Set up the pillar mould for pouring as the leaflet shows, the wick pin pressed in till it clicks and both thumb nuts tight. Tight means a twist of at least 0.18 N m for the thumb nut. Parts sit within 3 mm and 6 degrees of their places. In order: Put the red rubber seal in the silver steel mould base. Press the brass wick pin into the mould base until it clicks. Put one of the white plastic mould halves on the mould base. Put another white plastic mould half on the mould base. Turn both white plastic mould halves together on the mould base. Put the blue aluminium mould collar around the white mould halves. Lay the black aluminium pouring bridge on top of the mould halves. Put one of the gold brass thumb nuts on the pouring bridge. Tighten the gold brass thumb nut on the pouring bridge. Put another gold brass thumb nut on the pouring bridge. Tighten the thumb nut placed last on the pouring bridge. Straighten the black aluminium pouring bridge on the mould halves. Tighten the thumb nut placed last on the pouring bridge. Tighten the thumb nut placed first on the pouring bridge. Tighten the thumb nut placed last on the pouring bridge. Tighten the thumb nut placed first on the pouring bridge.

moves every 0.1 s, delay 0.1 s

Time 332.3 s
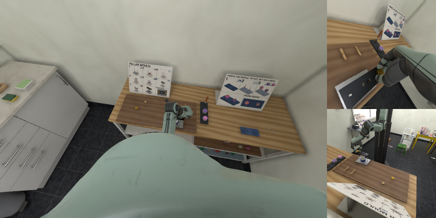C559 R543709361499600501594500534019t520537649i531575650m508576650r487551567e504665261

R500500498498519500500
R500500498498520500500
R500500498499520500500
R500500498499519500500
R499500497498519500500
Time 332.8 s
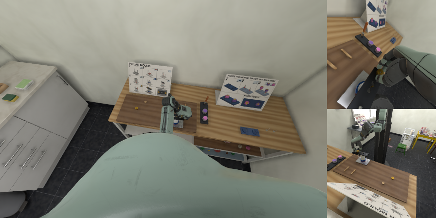C559 R543709361499600501600501498019t519536649i531574650m508575650r487551567e504663271

R499500497498518500500
R499500498499515500500
R499500498499512500500
R499500498499508500500
R499500498499504500500
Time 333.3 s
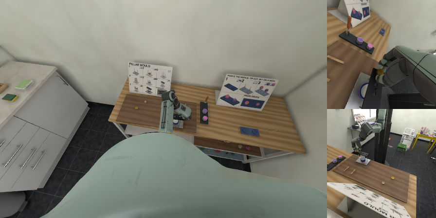C559 R543709361500600501595500470019t519536649i531574650m508575650r487551567e504660280

hold
hold
R499500498499501501500
R499500498499503501500
R499500498499505500500
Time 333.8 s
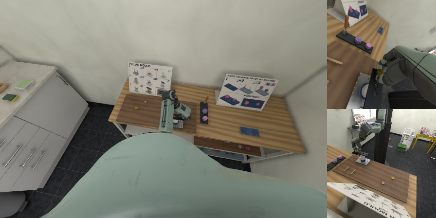C559 R543709361499600501594501466019t519536649i531574650m508575650r487551567e504660282

R499500498499506500500
R499500498499507500500t500510497m500495498
R499500498499507500500
R499500498499505500500
R499500498499504500500
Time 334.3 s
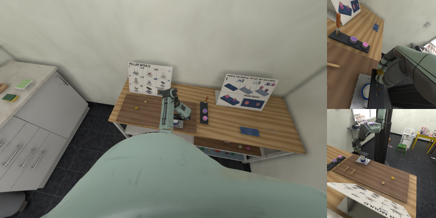C559 R543709361500600500590500456019t519536648i531574650m508575650r487551567e505659285

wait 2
Rt500507499i499496499m500496499
Rt500502500i500499500m500499500
Rt500499500i500501500m500501500
hold
R499501499i500501500m500501500
Rt500499500i500501500m500501500
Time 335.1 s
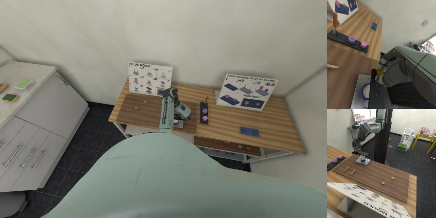C559 R543709361500600500588500453022t519534649i531575650m508576650r487551567e505658287

Rt500497500i500503500m500503500
Rt500494500i499507500m500505500r500499503
Rt500493500i499507499r500497507
Rt500494500i500503500m500503500r500497508
Rr500499507
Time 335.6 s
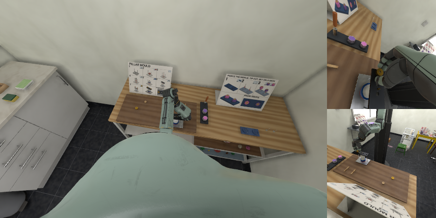C559 R542710361500600499588500453033t519530649i530582650m508581650r487550571e505658287

R500500500500497500500i500499500r500500505
R500499500500493500500t501499500
R500499500500489500500t501501500r500500502
R500500499500486500500t500503500
R500501499501483500500
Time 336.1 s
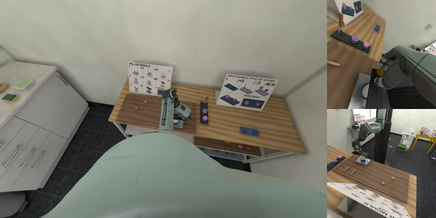C559 R542709361500600499593500462036t520527648i531582650m508582650r487548579e505659284

R500500500501482500500
R500500500500481500500t500501500
R500500499500480500500
R500500499501481500500
R500500499501481500500
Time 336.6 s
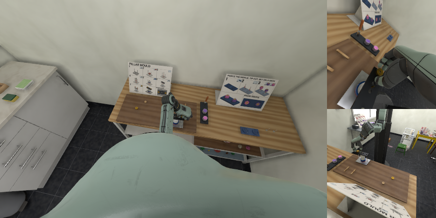C559 R543709361500600499600500497033t519530648i530582650m508582650r487548579e504663273

R500500500500481500500
R499500500500481500500
R500500500501481500500
R500500499501481500500
R500500499501481500500
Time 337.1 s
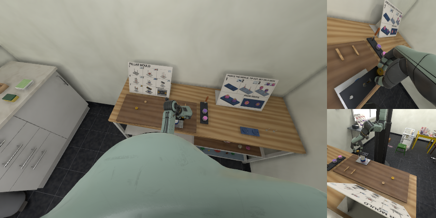C559 R543709361500600499594501533033t519530648i530582650m508582650r487548579e504665263

R500500499501481500500
R500500499500481500500
R501500500500481500500
R500500500501481500500
R500500500501481500500
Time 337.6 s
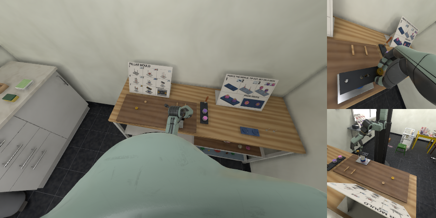C559 R543709361500600499576501565033t519530648i530582650m508582650r487548579e503666255

R501500500500481500500
R501500500500480500500
R500500500501480501500
R500500500501481501500
R501500500500481500500
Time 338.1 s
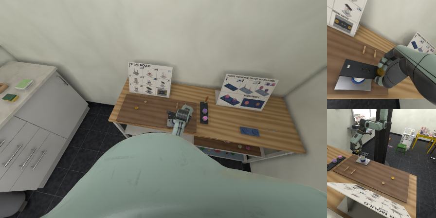C559 R543709361500600500546500589033t519530648i530582650m508582650r487548579e503666252

R501500500500481500500
R500500500500481500500
R500500500500481500500
R501500500500481500500
R501499500500481500500
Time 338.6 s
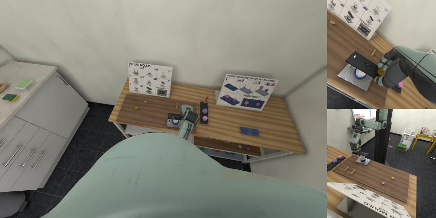C559 R543709361500600500510500599033t519530648i530582650m508582650r487548579e505666255

R501500499500481501500
R500501499500481501500
R500500500500481500500
R500500500500481500500
R500500500499480500500
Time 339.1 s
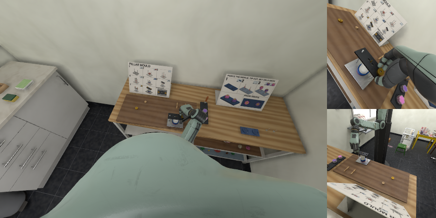C559 R543709361500600501474500596033t519530648i530582650m508582650r487548579e510665261

R500500501499480500500
R501499501500481501500
R501499500500481501500
R500500500500481500500
R500500500499481500500
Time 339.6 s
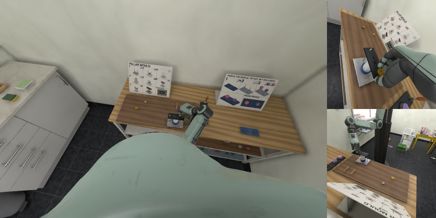C559 R543709361500600501440499580033t519530648i530582650m508582650r487548579e517662269

R500500500499481500500
R500500501500481500500
R500500501500481501500
R500499500499481501500
R500499500499481500500
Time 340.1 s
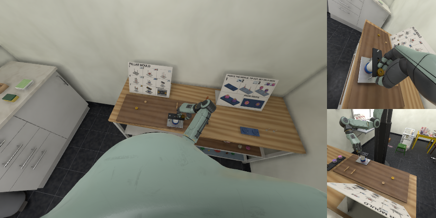C559 R543709362500600501415499552033t519530648i530582650m508582650r487548579e523659279

R500500501500481500500
R500500501500481500500
R500500500500481500500
R500499500500482500500
R500499500499485500500
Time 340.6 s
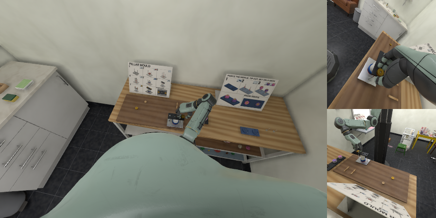C559 R543709362500600501402499517033t519530648i530582650m508582650r487548579e528654288

R499500500499489500500
R500500501500492500500
hold
hold
hold
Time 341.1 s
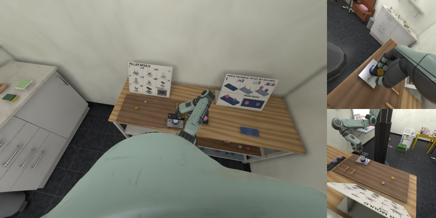C559 R543709362499600500400499498033t519530648i530582650m508582650r487548579e530650294

R500491500
R499488501
hold
R500499500
hold
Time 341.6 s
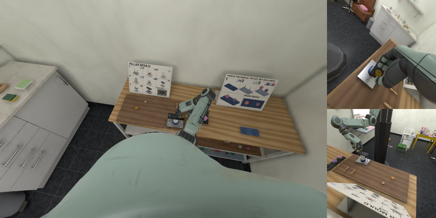C559 R542706362499600501400499498033t519530648i530582650m508582650r487548579e530650294

hold
R492499502500502500500t500498500i500502500m500502500
R483498504500505500500i500503500m500503500
R475497507500507499500i500502500
R469497510500509500500m500501500
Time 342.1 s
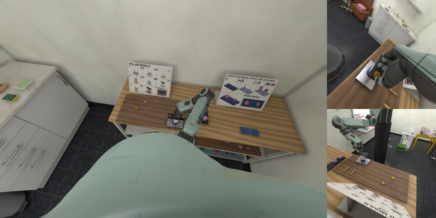C559 R539706363499600500400499502036t519528649i531584650m508584650r487548579e527652293

R464496511500510500500
R462495511500511500500
R461497512501511501500
R461499512501511501500
R461501512500511500500
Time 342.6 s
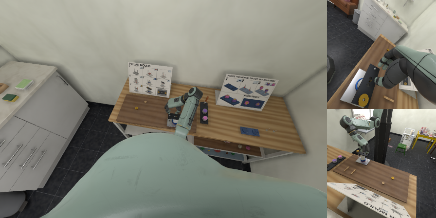C559 R519704369500600500402500521038t519528648i531584650m508585650r487548579e518656289

R461504513500511500500
R462506514501511501500
R462509514501511501500
R463510514501510500500
R464510513501510500500
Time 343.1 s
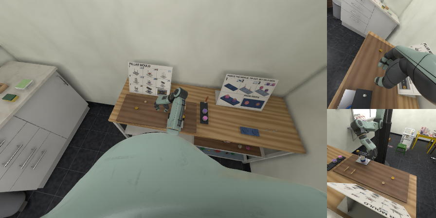C559 R498706376500600499409501541038t519528648i531584650m508585650r487548579e510658285

R464511513501510501500
R464512514501510501500
R464512515501510500500
R463511516501511500500
R464511516501511500500
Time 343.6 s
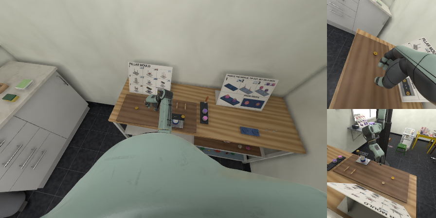C559 R478712384500600499418501558038t519528648i531584650m508585650r487548579e503659285

R465512515501510500500
R464512515501510500500
R464512515501510500500
R466515514501510500500
R468518514502510500500
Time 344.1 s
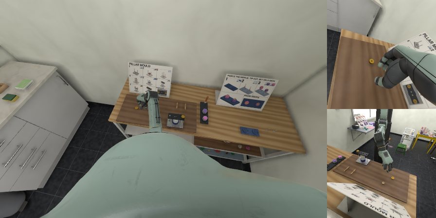C559 R458719393501600499431501573038t519528648i531584650m508585650r487548579e495657289

R472522511502508500500
R476525509501506501500
R482527508501505501500
R486528507501504500500
R491525503
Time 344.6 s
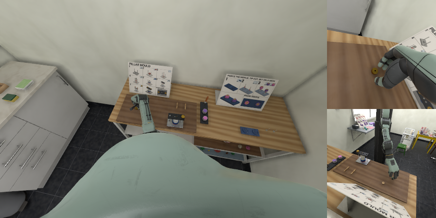C559 R443731399500600500443500582038t519528648i531584650m508585650r487548579e488653296

R494519501501502500500
R498510500
hold
R501503499
hold
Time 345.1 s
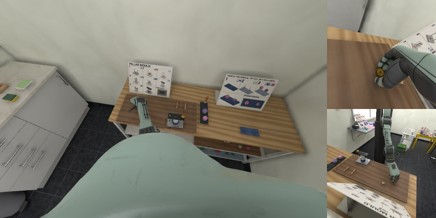C559 R440739400500600500445500584038t519528648i531584650m508585650r487548579e485650300

Rt500501500i500498500m500498500
Rt500505500i500495500m500495500
R501502499t500508500i500492500m500492500
Rt500511500i500490500m500490500
Rt500511500i500495500m500495500
Rt500504500i500494500m500495500
